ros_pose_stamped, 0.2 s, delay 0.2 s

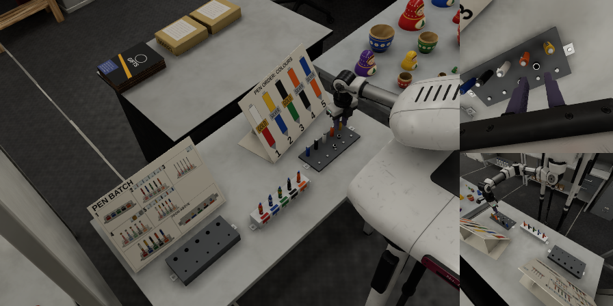R 637 -334 91, 0 0 -100, -23 -97 0, 27. Base. Camera -41 640 1362, 54 -35 -77, -66 -74 -13
pose: {position: {x: 0.6370, y: -0.3337, z: 0.0912}, orientation: {x: 0.994, y: -0.114, z: 0.000, w: 0.002}}
gripper: {position: 0.0265}
base: {forward: 0.0000, left: 0.0000, turn_left: 0.000}

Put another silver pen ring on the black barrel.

pose: {position: {x: 0.6371, y: -0.3338, z: 0.0775}, orientation: {x: 0.993, y: -0.114, z: 0.000, w: 0.002}}
gripper: {position: 0.0271}
